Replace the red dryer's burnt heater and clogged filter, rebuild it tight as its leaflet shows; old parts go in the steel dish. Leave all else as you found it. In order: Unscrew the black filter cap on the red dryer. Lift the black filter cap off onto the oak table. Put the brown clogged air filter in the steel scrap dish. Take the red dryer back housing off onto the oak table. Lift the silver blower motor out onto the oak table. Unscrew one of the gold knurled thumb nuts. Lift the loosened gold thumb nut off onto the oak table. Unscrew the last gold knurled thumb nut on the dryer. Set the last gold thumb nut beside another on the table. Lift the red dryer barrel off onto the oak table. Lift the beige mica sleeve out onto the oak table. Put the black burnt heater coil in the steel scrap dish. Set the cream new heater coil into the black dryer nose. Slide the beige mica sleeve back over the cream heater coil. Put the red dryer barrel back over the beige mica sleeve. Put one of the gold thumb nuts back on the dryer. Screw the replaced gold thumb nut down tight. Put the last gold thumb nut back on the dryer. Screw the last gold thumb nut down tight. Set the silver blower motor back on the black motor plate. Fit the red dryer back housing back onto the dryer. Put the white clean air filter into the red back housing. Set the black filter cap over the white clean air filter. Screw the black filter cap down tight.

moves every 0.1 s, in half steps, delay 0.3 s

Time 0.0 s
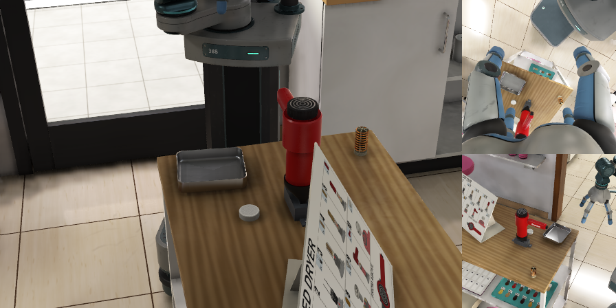C533 R494643643500600500598500482160t500407658i593500658m500593658r407500658e456587702

hold
B505500504
B518500515
B533501528
B545502538
B550502541
B547502538
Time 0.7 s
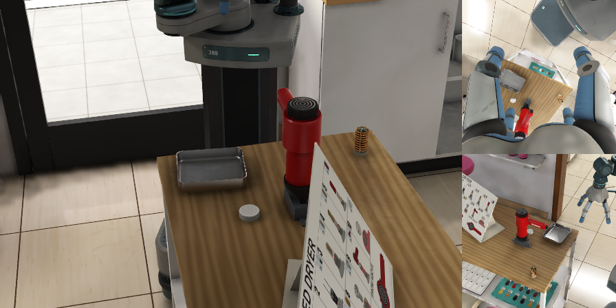C533 R495643639500600499599500485160t500407658i593500658m500593658r407500658e456587698

R501500501 B539501532
B525501520
R500498503
hold
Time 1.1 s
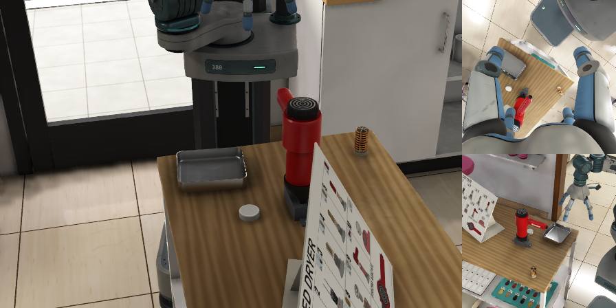C533 R507643617500600500600500498160t500407658i593500658m500593658r407500658e460587669

hold
hold
hold
R499500501
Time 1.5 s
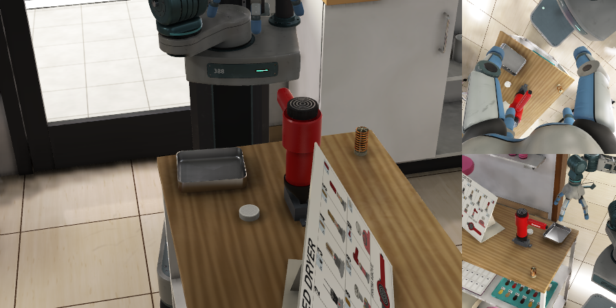C533 R508643615500600500600500499160t500407658i593500658m500593658r407500658e460587666

hold
hold
hold
R505502487500520500500t500502500i498500500m500498500r502500500
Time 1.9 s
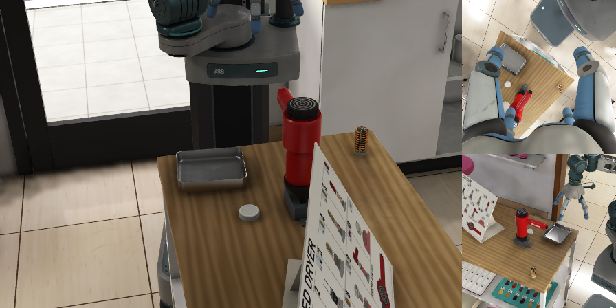C533 R507643615500600500600500499160t500407658i593500658m500593658r407500658e460587667

R508502473500544500500t500512500i488500500m500488500r512500500e523502492
R515504454500574500500e540502487
R522504441500596500500t500511499i489500499m500489499r511500499e552502479
R522500436500608500500t500511499i490500499m500490499r510500499e556500467
R521496434499612501500t500512500i489500500m500489500r511500500
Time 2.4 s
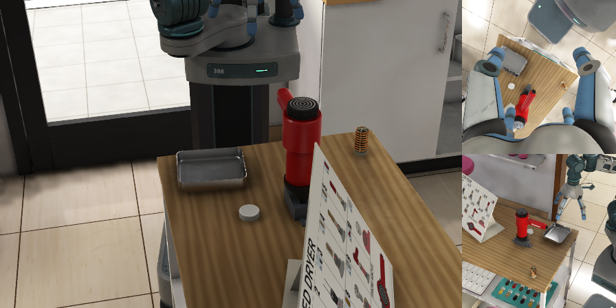C533 R508644611500600500597500477153t500415658i586500658m500586658r414500658e464587665

R522498433499612501500t500513500i488500500m500488500r512500500
R525502433499612499500t500513500i488500500m500488500r512500500
R524508432499610499500t500512500i488500500m500488500r512500500
R522510433499610499500t500512500i488500500m500488500r512500500
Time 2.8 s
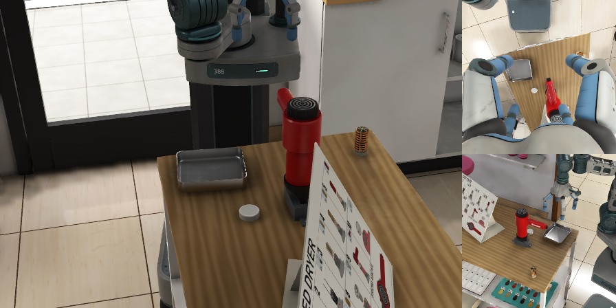C533 R512645599500600500561501421129t500427657i575500657m500575657r425500657e473587659

R522508433499610499500t500512500i488500500m500488500r512500500
R522508433499610499500t500505500i488500500m500488500r512500500e540508449
R522508433499610499500t500505500i495500500m500495500r505500500e540510449
R521508434499610499500i495500500m500495500r505500500e540514446
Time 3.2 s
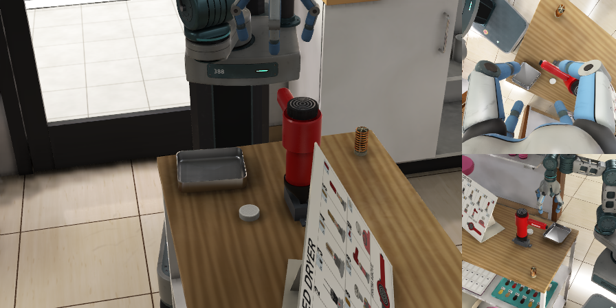C533 R517645585499600501483500401098t500443657i561500658m500561658r439500658e484587648

R522510433497610500500i495500499m500495499r505500499e546518447
R522512433497610500500t500510498i483500497m500483497r517500497e560518450
R521514434497610500500t500504499i495500499m500495499r505500499e570518455
R522518439499606501500t500498501i502500501m500502501r498500501e561522457
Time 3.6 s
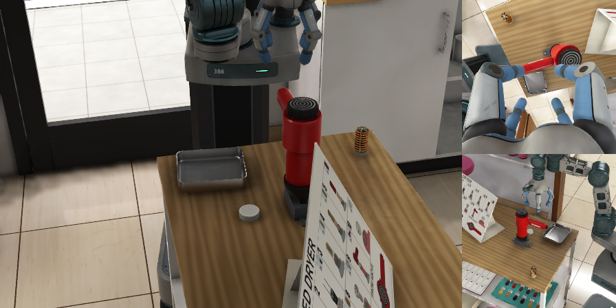C533 R522646571500600501416500445081t500451657i551500658m500551658r449500658e493590636

R516520452499584501500t500495501
R508518468499558501500
R503508483497530500500
hold
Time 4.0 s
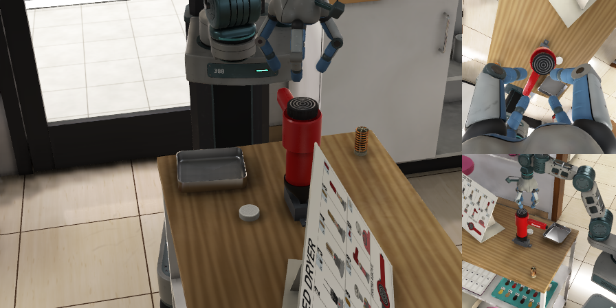C533 R527649557500600501403500522068t500456657i543500656m500543656r457500656e506595624

hold
hold
R500500500500500500500
hold
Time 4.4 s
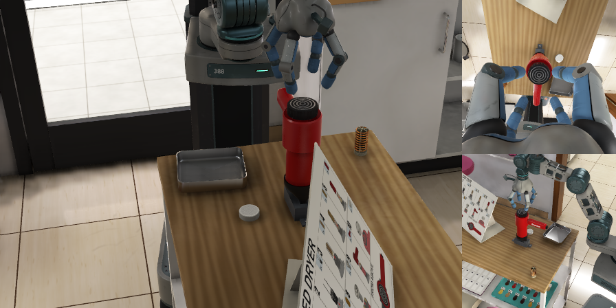C533 R528651552500600500412500548075t500453657i547500658m500547658r453500658e509597621

hold
R500510497
R502522496
R502534496
R502542496
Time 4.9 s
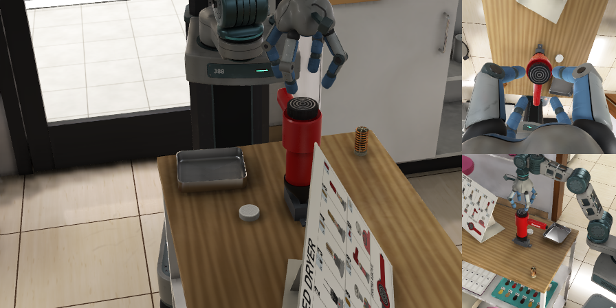C533 R528651552500600500412500548075t500453657i547500658m500547658r453500658e509597621

R500544497
R500544497t500505500i495500500m500495500r505500500
R500534500
R500522500t500505500i495500500m500495500r505500500
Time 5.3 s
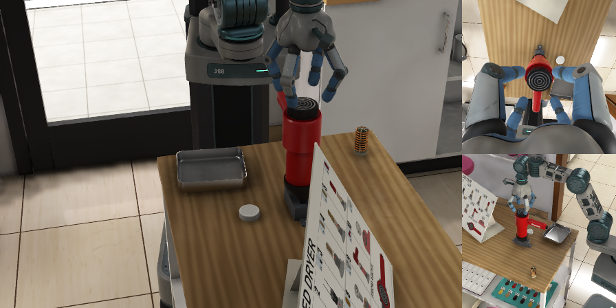C533 R528660551500600500412500548075t500453657i547500658m500547658r453500658e509597621

R500510500t500505500i495500500m500495500r505500500
Rt500504500i495500500m500495500r505500500
Rt500504500i495500500m500495500r505500500
Rt500504500i495500500m500495500r505500500
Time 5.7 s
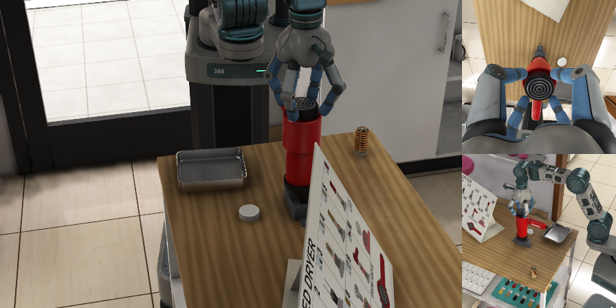C533 R529666551500600500412500548065t500458657i542500658m500542658r458500658e509597620

Rt500504500i495500500m500498500r505500500
R500500500t500501500i500500499m500500499r505500500
R500500500500492500500t500506498i488500496m500488496r511500496
R500500500500456500500t500514495i476500491m500476491r522500491
R500500500500416500500t500520492i467500486m500467486r530500486
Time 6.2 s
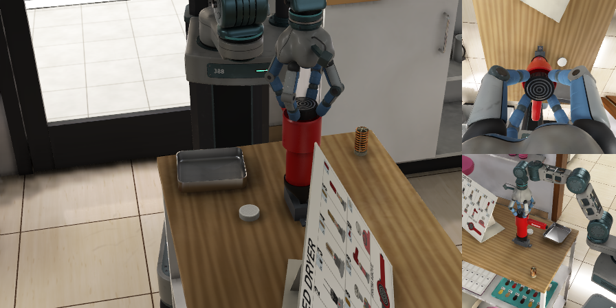C533 R529666551500600500412500548055t500463657i537500658m500538658r464500658e509597621

R499498499500396500500r529500486
R499498499500392500500t500518493i469500486
R500498500500392500500
R500498500500392500500
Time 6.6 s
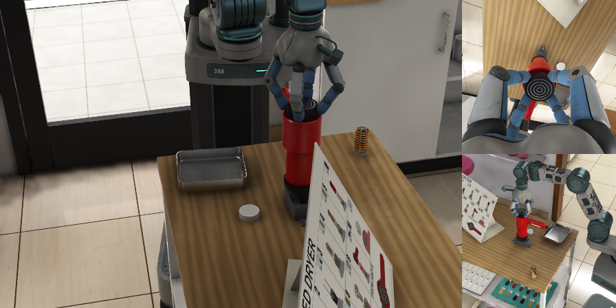C533 R529666551500600500402500519052t500465657i536500657m500536657r466500657e508597620

R500498500500392500500
R500498500500392500500
R500498500501392499500
R501498499501392499500
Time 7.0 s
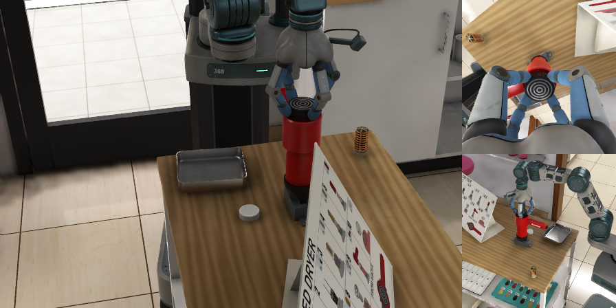C533 R528666551500600500423500436051t500465656i536500657m500536657r466500657e505598620

R501498499500392500500
R503498500500392500500
R503498500500392500500
R501498501500392500500
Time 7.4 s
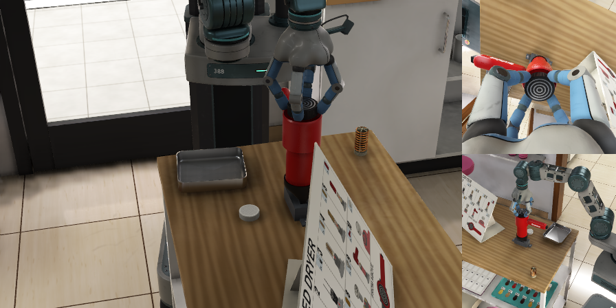C533 R528666551500600500492500400051t500465656i536500657m500536657r466500657e503598619

R501498501500392500500
R501498501500392500500
R501498501500394500500
R501498501501394501500
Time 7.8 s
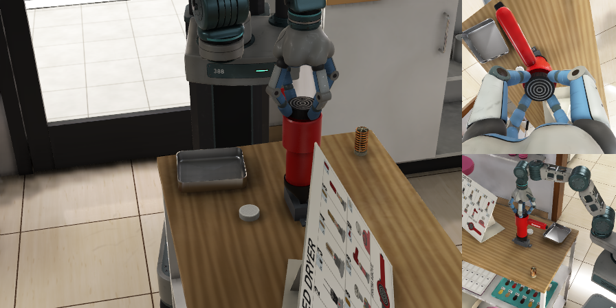C533 R528666551500600500558499419051t500465656i536500657m500536657r466500657e501599618

R501498501501392501500
R501498501500392500500t500514495i476501490m501476491r522501491
R500498503500392500500t500505499i492500498m500492498r508500498
R500498503500400500500t500499500i501500500m500501500r499500500
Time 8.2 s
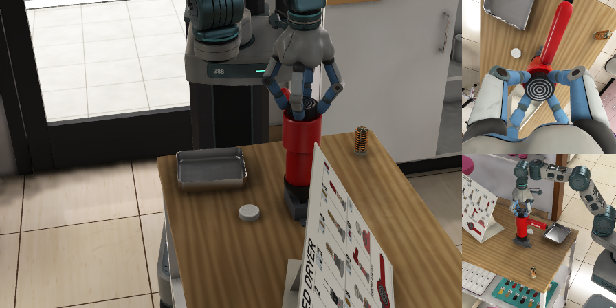C533 R528666551500600500599500484051t500465656i536500657m500536657r466500657e500600617

R500498503500436500500t500497500i503500500m500503500r497500500
Rt500495500i505500500m500505500r495500500
Rt500492500i508500500m500507500r491500500
Ri506500500r491500500
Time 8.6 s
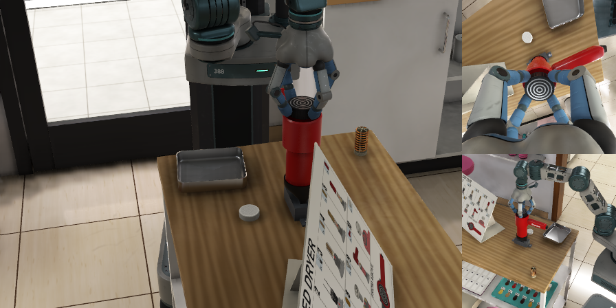C533 R528665551500600500578500563055t500463657i538500658m500537658r464500658e498601617

Rt500497501i503500500m500503500r495500500
hold
hold
hold
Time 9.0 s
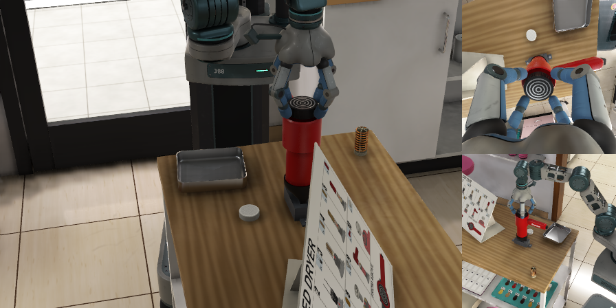C533 R528665551500600500575500566068t500456657i544500658m500543658r457500658e498601617

hold
hold
R499500499
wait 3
R500500500500544500500
R500500500500588500500
R500500500500606500500e503498503
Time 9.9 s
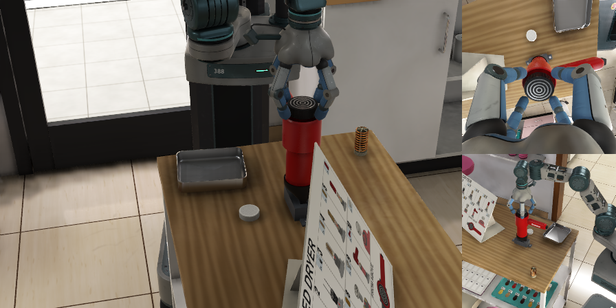C533 R528665551500600500575500566069t500456658i545500658m500544658r455500658e498601617

R500500500500606500500
R500500500500606500500
R500500500500608500500
R500500500500608500500
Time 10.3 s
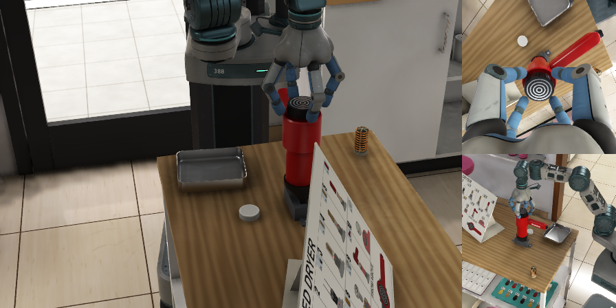C533 R528665551500600500598500521069t500456658i545500658m500544658r455500658e499601617

R499498501500606500500
R500498500500606500500
R500500500500608500500
R500500500500608500500
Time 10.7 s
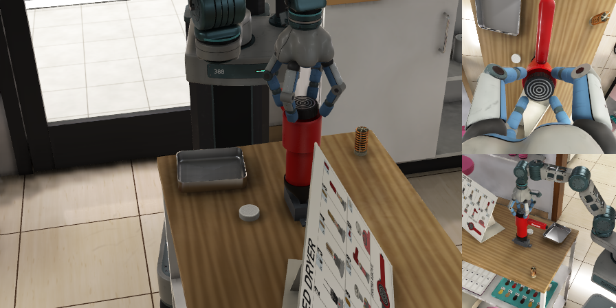C533 R528665551500600500583500445069t500456658i545500658m500544658r455500658e501600618

R500500500500606500500
R500500500500606500500
R500500500500608500500e503498500
R500500500500608500500
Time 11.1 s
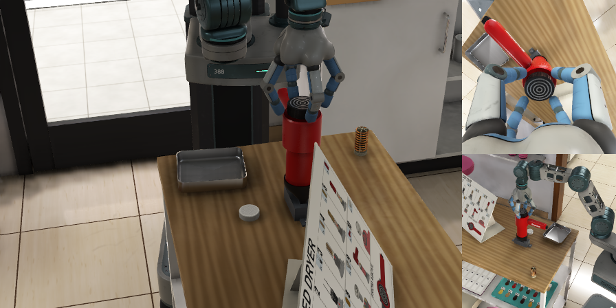C533 R528665551500600500509500400069t500456658i545500658m500544658r455500658e504598619

R497500500500606500500
R500500500499606499500
R500500500499606499500
R499498501500608500500
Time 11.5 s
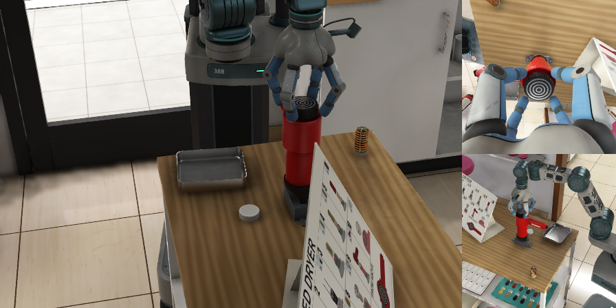C533 R528665551500600500435500424069t500456658i545500658m500544658r455500658e505598619

R500500500500608500500t500506500i494500500m500495500r506500500
R503500500500606500500
R500500500500600500500t500506500i494500500m500495500r506500500
R500498500500564500500t500506500i494500500m500495500r506500500
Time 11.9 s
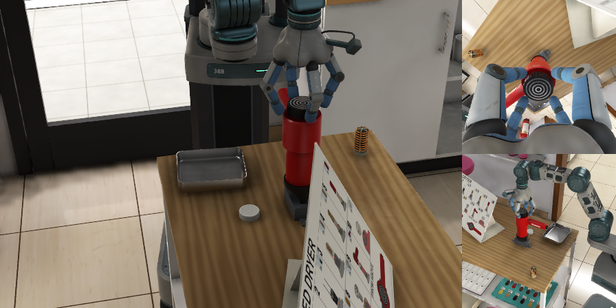C533 R528665551500600500402500483069t500456658i545500658m500544658r455500658e507597620

Rt500506500i494500500m500495500r506500500
Rt500501500i494500500m500495500r506500500
Rt500505498i493500498m500494498r506500498
R497500500500492500500t500513495i482500493m500483494r518500493
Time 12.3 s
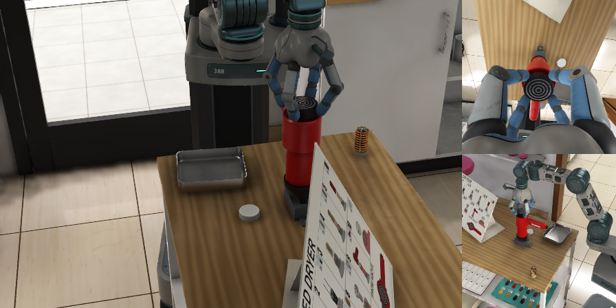C533 R528665551500600500412500547056t500463658i538500658m500539658r462500658e509597620

R497500500500456500500t500520492i471500487m500472488r528500487
R499498501500416500500t500522491i468500485m500470486r531500485
R499498501500396500500i469500485
R497498500500392500500r530500486
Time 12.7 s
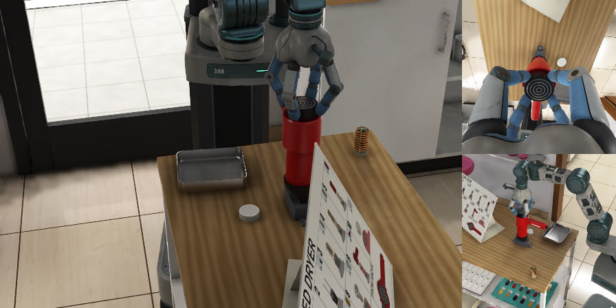C533 R528665551500600500411500546052t500465658i536500658m500536658r464500658e509597620

R499498499500394500500
R499498499500394500500
R497498500500392500500
R497498500500392500500
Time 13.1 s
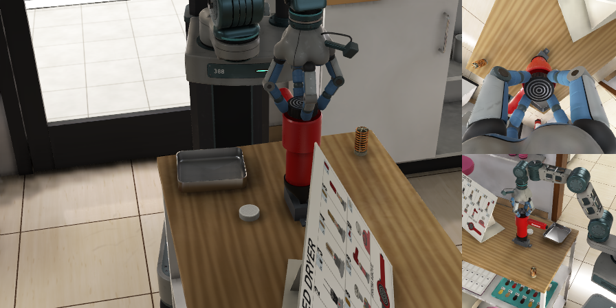C533 R528665551500600500405500470050t500466657i535500658m500535657r465500657e506597620

R499498499500392500500
R499498499500392500500
R499498499500394500500
R499498499500394500500
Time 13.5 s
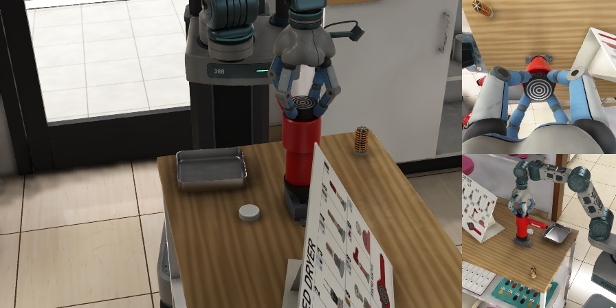C533 R528665551500600500446500416050t500466657i535500658m500535657r465500657e505598619

R499498499500392500500
R499498499500392500500
R499498499500392500500
R500498500500392500500
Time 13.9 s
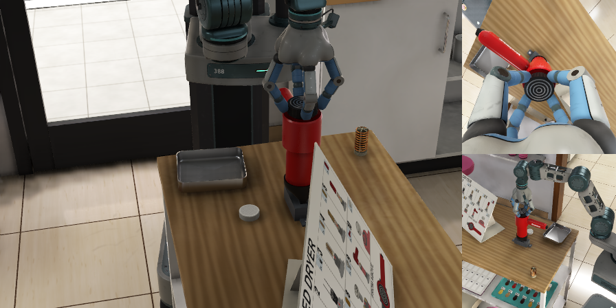C533 R528665551500600500522500402050t500466657i535500658m500535657r465500657e502598618

R500498500500392500500
R500498500500394500500
R500498500500394500500
R500498500500392500500
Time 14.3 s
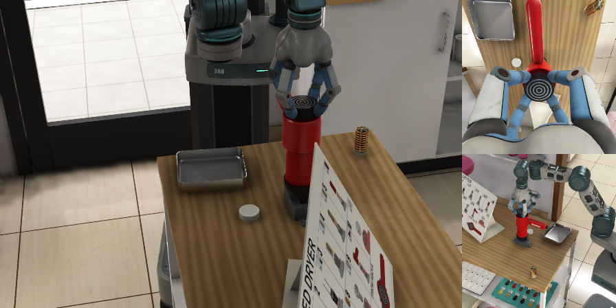C533 R528665551500600500585500447050t500466657i535500658m500535657r465500657e500599618

R500498500500392500500
R500498500500400500500
R500496500500436500500
R500494500
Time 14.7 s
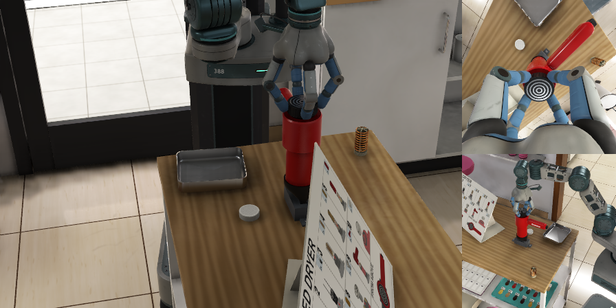C533 R528665551500600500597500524050t500466657i535500658m500535657r465500657e499601617

R500496500
hold
hold
R500488500
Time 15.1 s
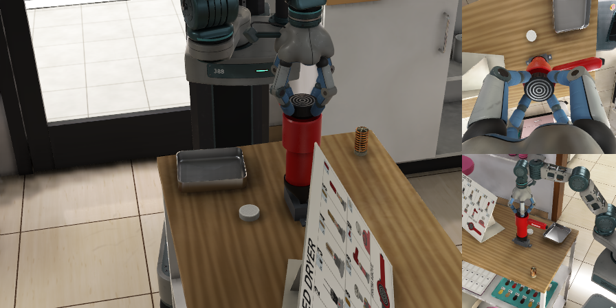C533 R528664551500600500575500566050t500466657i535500658m500535657r465500657e498602616

R500478503
R504472516500504500500
R510474534500510500500
R520486566500518500500
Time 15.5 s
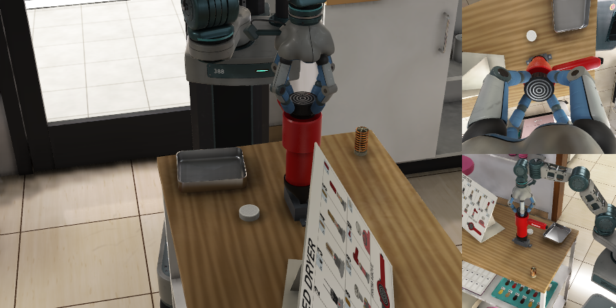C533 R528662551500600500575500566050t500466657i535500658m500535657r465500657e498602616

R526500590500524500500
R530514603500530500500
R530526603500538500500e475474567
R530538600500550500500
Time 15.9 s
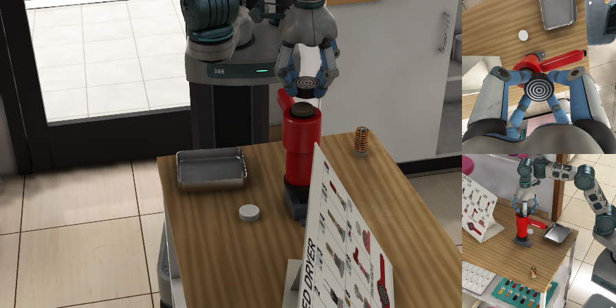C533 R531659561500600500581500558050t500466657i535500658m500535657r465500657e497597623

R526548596501562499500
R525562589503576500500
R524574579503586500500t500520492i469499485r530499486
R519588559501590499500i469499485r530499486
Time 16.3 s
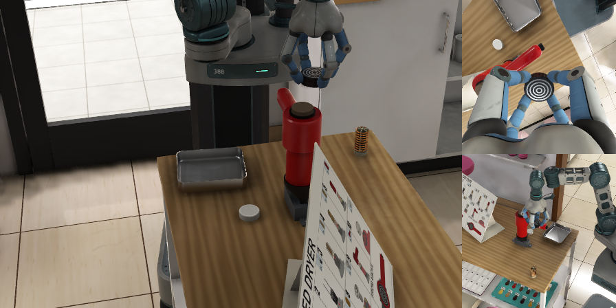C533 R538667585500600499597500523050t500466657i535500658m500535657r465500657e492590640

R513598540501586499500i469499485r530499486
R506606521501560499500i469499485r530499486
R502610509501532499500i469499485r530499486
R500612500i469499485r530499486
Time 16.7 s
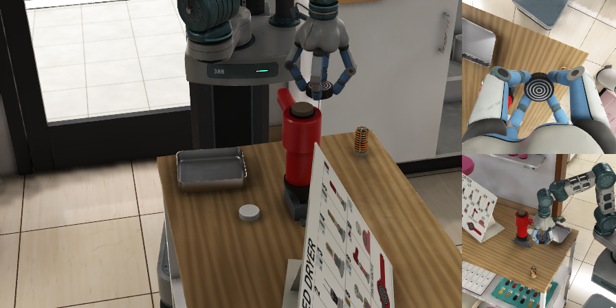C533 R542682598499600499595500468050t500466657i535500658m500535657r465500657e493589643

R497610497i469499485r530499486
R499600499499500499500i469499485r530499486
R499584499i469498485r530498486
R499556499i469498485r530498486
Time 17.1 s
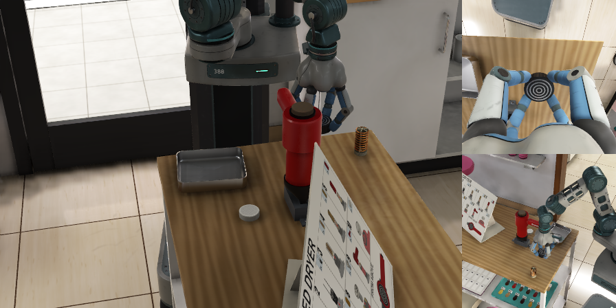C533 R542706599499600500585501448050t500466657i535500658m500535657r465500657e501592637

R500532497t500515495i476499490m500477491r523499491
Rt500505498i492500497m500492497r508500497
Rt500499500i501500500m500501500r499500500
R500500500t500497500i503500500m500503500r497500500
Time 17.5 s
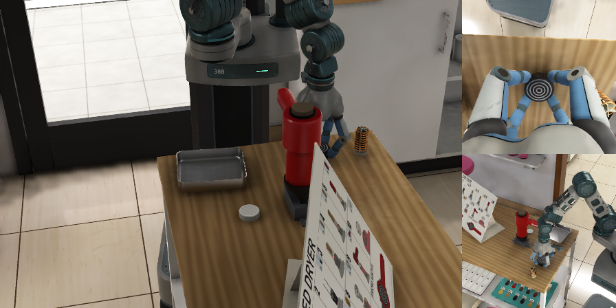C533 R542721599500600500585500448050t500466657i535500658m500535657r465500657e510598629

Rt500495500i505500500m500505500r495500500
Rt500488500i512500500m500512500r488500500
Ri510500500m500509500r490500500
Rt500494500i506500500r494500500
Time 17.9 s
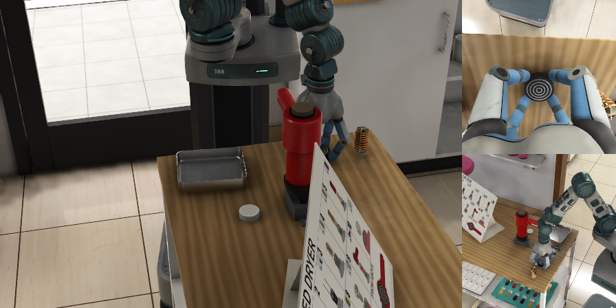C533 R542722599500600500585500448056t500463657i538500658m500538657r462500658e510599628

Rr499500500
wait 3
R500486500
R500466500t500506500i494500500m500494500r505500500
R500436500t500510500m500490500
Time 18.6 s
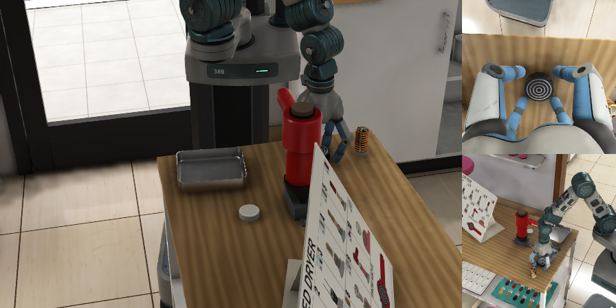C533 R542722599500600500585500448076t500452657i548500658m500548657r453500658e510599628

R500414500t500505500i494500500m500495500r505500500
R500398500t500505500i494500500m500495500r505500500
R499392499m500497500r505500500
R498392491t500503499i495500499m500495499r504500499
